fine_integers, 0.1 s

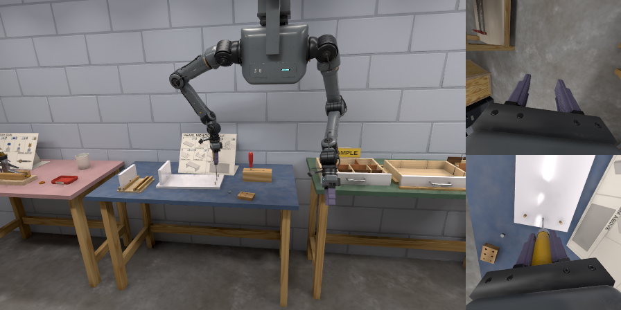R -105 -374 161, 0 0 -100, -89 -46 0, 27. L 317 283 132, 50 4 -86, -86 -9 -50, 50. Base. Camera 1477 96 748, -92 -21 -32, -21 98 -4
-10506,-37407,16076,-26832,16276,-16,2695,31688,28295,13170,-20156,18184,-5048,5016,0,0,0

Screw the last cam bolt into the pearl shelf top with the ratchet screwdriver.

-10397,-37415,15576,-24075,20195,98,0,31687,28430,13187,-20126,18205,-5056,5016,-7,-7,2
